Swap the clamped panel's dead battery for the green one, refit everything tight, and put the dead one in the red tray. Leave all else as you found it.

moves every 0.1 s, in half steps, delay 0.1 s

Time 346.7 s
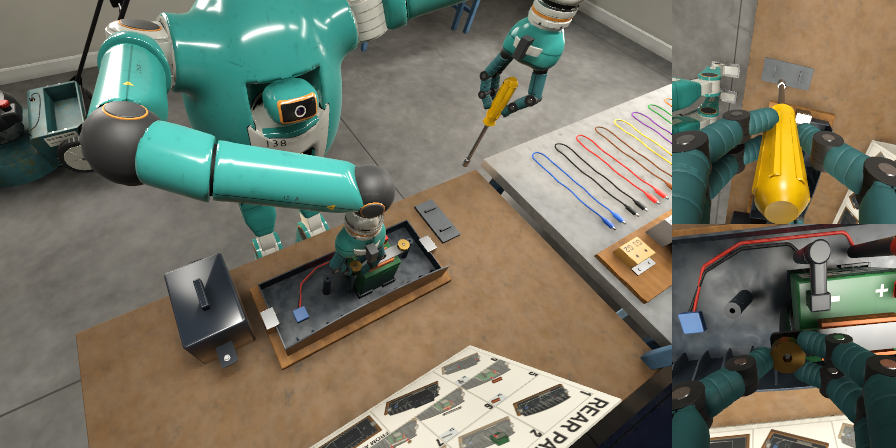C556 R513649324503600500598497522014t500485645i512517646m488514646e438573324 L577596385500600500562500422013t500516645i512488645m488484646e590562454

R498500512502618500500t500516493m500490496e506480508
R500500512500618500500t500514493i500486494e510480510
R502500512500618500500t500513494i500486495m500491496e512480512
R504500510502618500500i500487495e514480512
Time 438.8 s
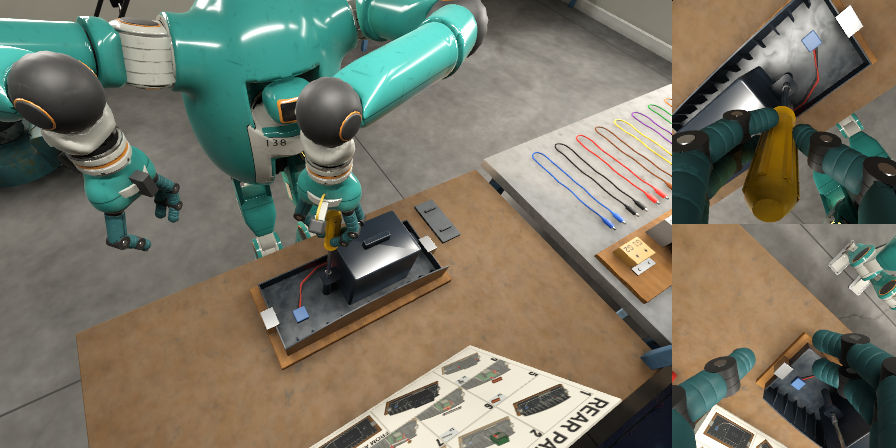C556 R432613320500600500530500595040t500471645i512528647m488528646e361563343 L499619325504600496410506544012t500513643i512488645m488481646e544566384

L498502506500612498500
L500502506500610498500
L502502504502610500500
L502502504502610500500
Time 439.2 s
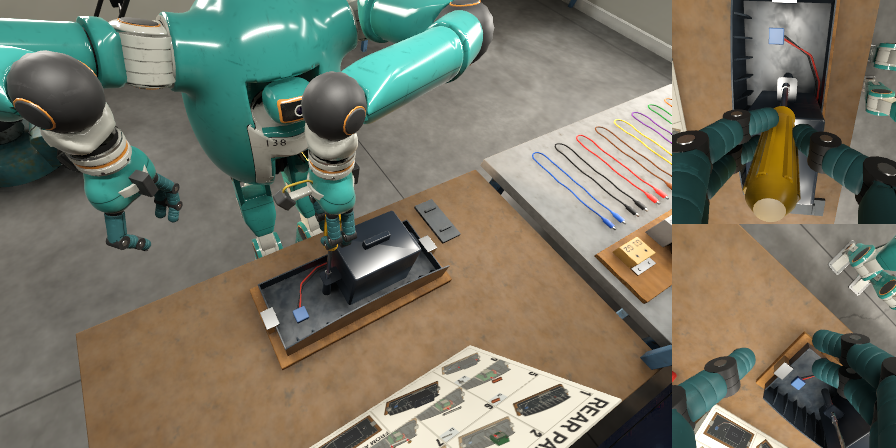C556 R432613320500600500530500595040t500471645i512528647m488528646e361563343 L499619326500600494473506596012t500513643i512488645m488481646e548568385

L504502504500612500500
L504502504500604498500
L502502502500564500500
L500502500500522500500
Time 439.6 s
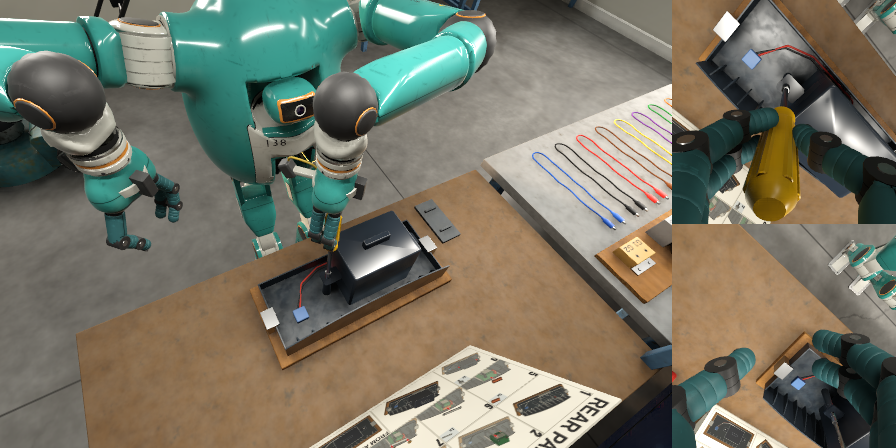C556 R432613320500600500530500595040t500471645i512528647m488528646e361563343 L499619327497600495540506591012t500513643i512488645m488481646e550572385

hold
hold
L502502498502500502500
L504502498t500483492i500508497m500521490
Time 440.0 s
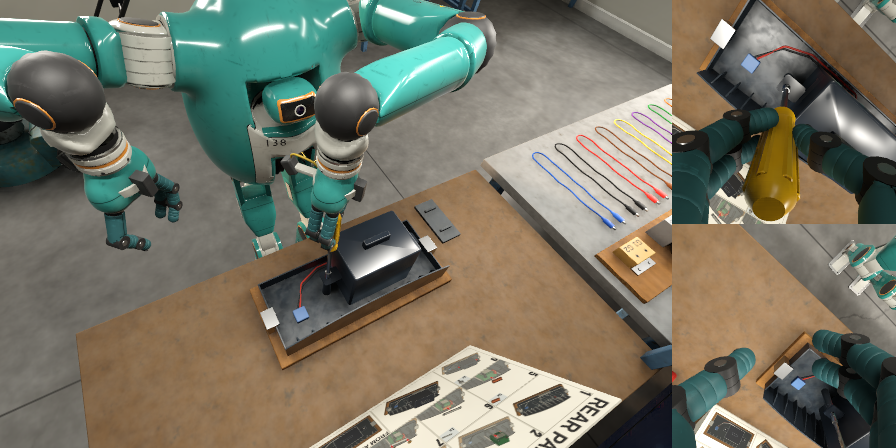C556 R432613320500600500530500595040t500471645i512528647m488528646e361563343 L500619327497600495542506590011t500513643i512488645m488481646e550572385

Lt500494498i500503499m500508498
Lt500501500i500499500m500499500
Lt500502500i500498500m500498500
Lt500503500i500497500m500497500
